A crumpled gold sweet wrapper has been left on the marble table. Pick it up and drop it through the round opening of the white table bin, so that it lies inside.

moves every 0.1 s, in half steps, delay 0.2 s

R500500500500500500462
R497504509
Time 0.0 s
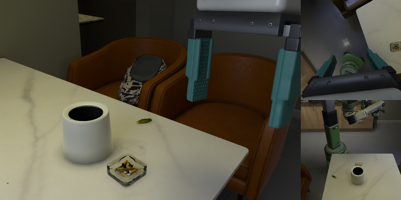C526 R523538319499599484435511575094e515498408

R499510521499502503500
R498520545497504505500
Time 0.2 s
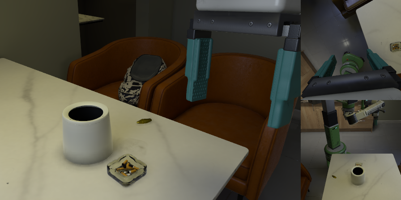C526 R522538319499599484435511575094e514498408

R496532571498506507500
R495542588499508509500
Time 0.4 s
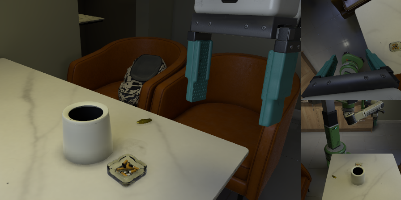C526 R522539322497599484435511575082e515499411

R495544594497508509500
R494542597497508509500
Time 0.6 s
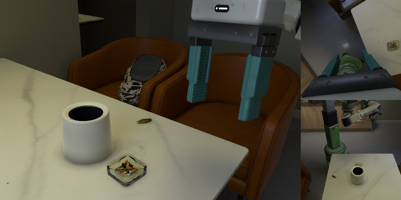C526 R522544331494598483437509577064e519502419

R494542599497508509500
R494542599499508509500
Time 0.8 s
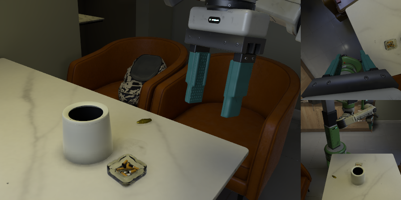C526 R521549341490598482439508579056e527507430

R494542599499508509500
R496542598497508509500
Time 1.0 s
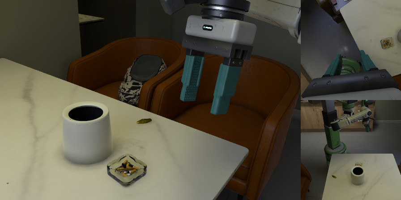C526 R521552349487597481441508580056e537514440

R496542598497508509500
R496542598499508511500
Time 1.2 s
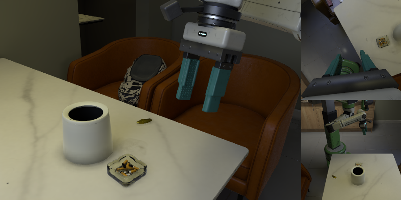C526 R520558363482596480443506582056e549522449

R494540599499508511500
R494540599497508509500e627576509
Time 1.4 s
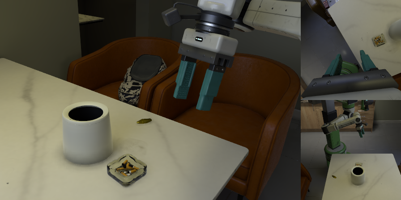C526 R519563373478595480446505584056e563530455

R494540599497508509500
R497542600499508509500
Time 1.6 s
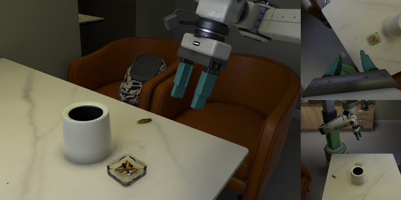C526 R519567384473594480448504585056e578538458

R497540600499508509500
R494540599497508509500
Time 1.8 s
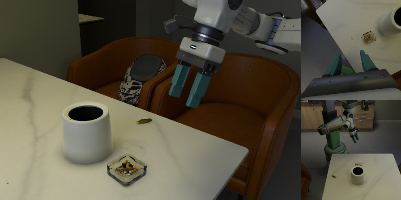C526 R518571392470593479450503586056e591546457

R494542599497508509500
R494542599499510511500
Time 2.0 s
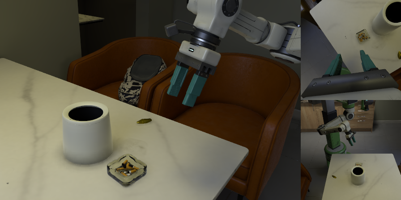C526 R518575403467592479452503588056e603552455

R494542599499510511500
R494540599497508509500
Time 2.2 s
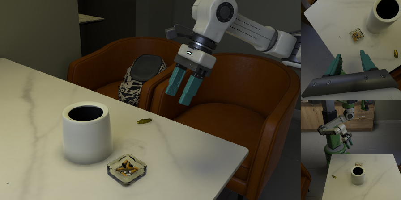C526 R517581417462590479456502590056e612558452

R494542599497508509500
R494542599499508509500
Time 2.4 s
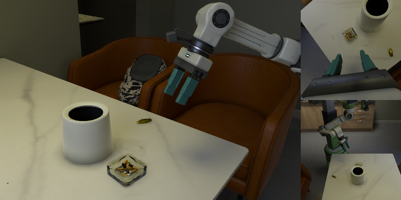C526 R517586428457588480459501591056e618562449

R494544599499508509500e510532480
R492544597497508511500
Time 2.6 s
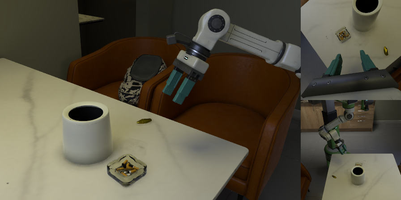C526 R516589436455587479461501592056e621565446

R489546596497510511500
R489546596499510509500
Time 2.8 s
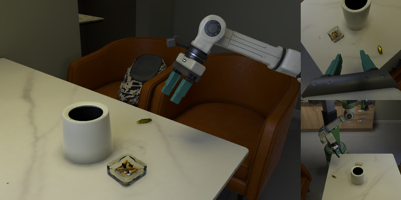C526 R516595449450584480464501593056e622568444

R487548595499508509500
R484550593497508509500
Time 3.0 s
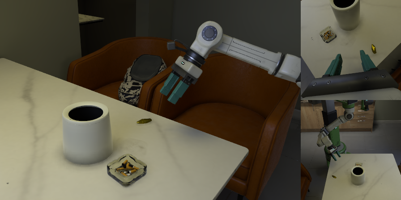C526 R515600460446582481467500594056e622571442

R480554588497508511500
R477554577499508509500
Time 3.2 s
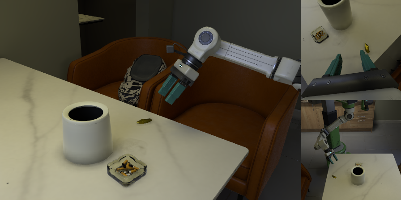C526 R514606470443580482470500595056e619573442

R474552557499506504500
R476540535
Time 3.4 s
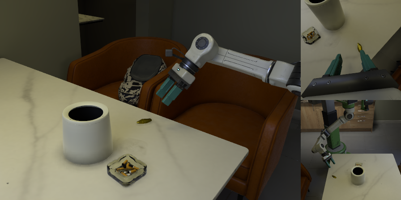C526 R512612479439578482472501596056e615575443

R478526516501502502500
R486514502
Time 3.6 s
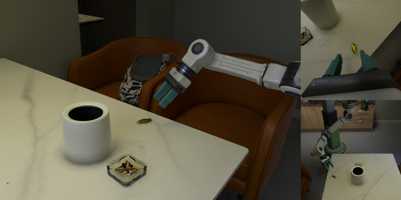C526 R509618485438577483474501597056e610576443

hold
hold
